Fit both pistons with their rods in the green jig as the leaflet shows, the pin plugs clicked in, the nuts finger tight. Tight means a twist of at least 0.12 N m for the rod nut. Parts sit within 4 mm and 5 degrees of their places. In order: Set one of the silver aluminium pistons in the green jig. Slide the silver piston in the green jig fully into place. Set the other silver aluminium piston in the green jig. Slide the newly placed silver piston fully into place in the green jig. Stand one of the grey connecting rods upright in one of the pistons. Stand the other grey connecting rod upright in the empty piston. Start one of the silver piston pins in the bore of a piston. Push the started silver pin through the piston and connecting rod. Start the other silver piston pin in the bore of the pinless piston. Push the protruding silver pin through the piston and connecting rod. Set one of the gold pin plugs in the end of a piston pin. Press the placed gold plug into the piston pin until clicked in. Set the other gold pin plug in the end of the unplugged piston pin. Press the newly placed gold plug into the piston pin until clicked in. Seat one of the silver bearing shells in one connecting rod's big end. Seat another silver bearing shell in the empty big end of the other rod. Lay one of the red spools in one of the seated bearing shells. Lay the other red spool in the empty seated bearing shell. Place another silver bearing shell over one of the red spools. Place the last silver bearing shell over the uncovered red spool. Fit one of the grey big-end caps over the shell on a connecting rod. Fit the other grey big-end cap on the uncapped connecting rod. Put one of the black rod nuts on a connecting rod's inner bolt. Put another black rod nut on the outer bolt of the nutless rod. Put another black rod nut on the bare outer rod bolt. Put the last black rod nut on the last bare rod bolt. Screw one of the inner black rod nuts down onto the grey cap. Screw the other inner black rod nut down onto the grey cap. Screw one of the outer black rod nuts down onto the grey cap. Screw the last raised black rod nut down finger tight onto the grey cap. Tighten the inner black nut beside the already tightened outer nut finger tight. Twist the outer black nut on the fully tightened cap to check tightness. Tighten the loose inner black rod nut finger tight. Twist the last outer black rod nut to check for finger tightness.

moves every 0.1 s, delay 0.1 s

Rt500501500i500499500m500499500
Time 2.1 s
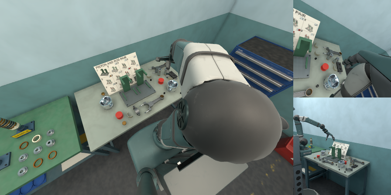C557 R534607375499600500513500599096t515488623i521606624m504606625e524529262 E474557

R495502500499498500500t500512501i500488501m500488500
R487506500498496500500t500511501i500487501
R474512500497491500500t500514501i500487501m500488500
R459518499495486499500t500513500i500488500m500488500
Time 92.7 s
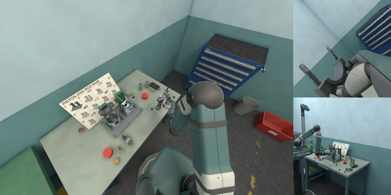C555 R537648352435504576576501565025t516520624i514575625m506545563e549561294 E540555

R562490494502515500500
R562489494502515500500
R562490493502515500500
R562490491502515500500
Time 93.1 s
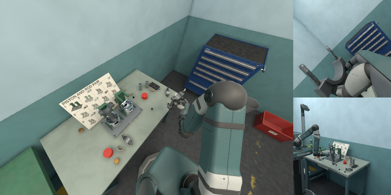C555 R562645350452502587587499548025t516520624i514575625m506545563e562558292 E540555

R562490490502515500500t507544482i508456482
R562489488502515500500
R561489486502515500500
R561489483502515500500
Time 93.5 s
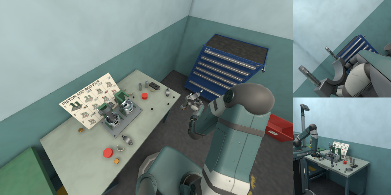C555 R587642346470501596596498530025t514520624i514576625m506545563e574556287 E540555

R560489481501515500500
R559488478501515500500
R558488476501515500500
R557488474500515500500
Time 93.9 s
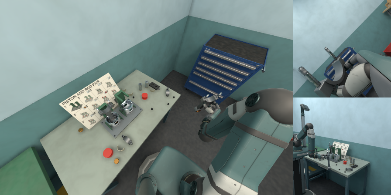C555 R611638338490500600600498510025t514520624i514576625m506545563e585554279 E540555

R556487472500515500500
R555487470500514500500
R554487470500514500500
R553487470500514500500
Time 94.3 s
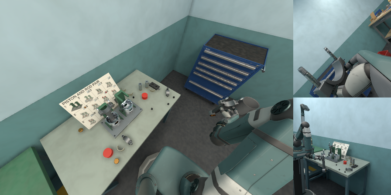C555 R634634328510500600600498490025t514520624i514576625m506545563e591550269 E540555

R550487470499513501500
R544488471499512501500
R537489473499510501500
R529490477499508501500
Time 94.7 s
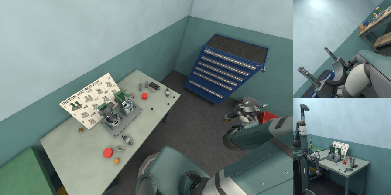C555 R652631317525502597597500475025t514520624i514576625m506545563e594547260 E540555

R523491482499507501500
R516493486500505500500
R511495491
R506496495500502500500
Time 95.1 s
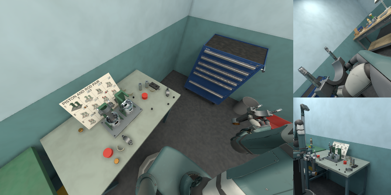C555 R660629311532503595595500468025t514520624i514576625m506545563e595545256 E540555

hold
hold
hold
hold
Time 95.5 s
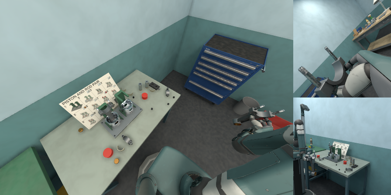C555 R661629310532504594595500467025t514520624i514576625m506545563e595545256 E540555

hold
R498497499
hold
hold
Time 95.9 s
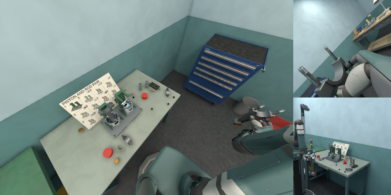C555 R660629310532504595595500468025t514520624i514576625m506545563e595545256 E540555

R499497500
hold
hold
B497500500
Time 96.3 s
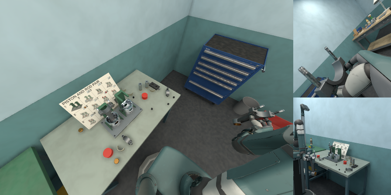C555 R660629310532504595595500468025t514520624i514576625m506545563e595545256 E540555

B489500500
B476500500
B462500500
B451500500
